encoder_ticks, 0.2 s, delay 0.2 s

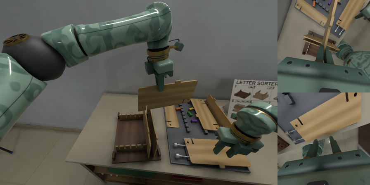R joints 110 83 -117 132 -123 96 -146, 324 -347 897, -10 3 -99, -25 -97 -1, 38. L joints 116 1 -86 73 142 -109 32, 484 -85 1112, 1 -18 -98, -97 -23 4, 5. Torso joints 293. Base. Head 0 39. Camera 170 -1 1340, 78 0 -63, 0 -100 0
3305,2995,718,3551,650,3136,385,38,3366,2056,1074,2873,3664,813,2415,5,293,0,0,2048,2049,2492

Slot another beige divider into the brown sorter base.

3275,3115,677,3624,526,3083,262,38,3315,2127,1145,2970,3615,767,2132,0,293,0,0,2048,2049,2492
